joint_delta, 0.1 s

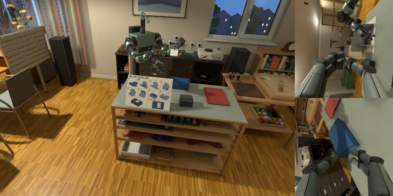R joints 65 19 52 54 -104 95, 705 -262 1026, 25 65 -71, 8 -75 -66, 30, tips 0 -24 145, 12 23 147, -12 23 146. L joints 58 -13 79 55 -78 -36, 681 -73 1214, 38 -91 -14, -9 11 -99, 0, tips 0 7 144, 12 -6 146, -12 -6 147. Torso joints 627. Base. Camera 1857 -1515 1754, -62 57 -54, 66 75 3

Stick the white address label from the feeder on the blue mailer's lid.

R481476528464554604501t500500500i500500500m500500500 L471557499563501465500t500488493i500511495m500511495 B500500500
